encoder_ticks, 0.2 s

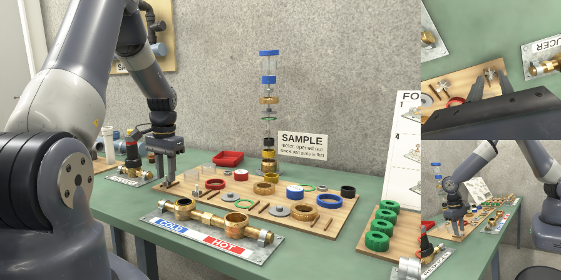R joints -26 47 79 2 52 25, 508 228 43, 0 4 -100, 0 100 4, 34. Torso joints 466. Base. Camera -89 -372 340, 79 57 -23, 58 -81 -4
1752,2584,2952,2076,2645,2330,34,466,0,0,2048

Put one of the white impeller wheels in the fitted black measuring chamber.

1753,2584,2954,2078,2643,2328,34,466,0,0,2048
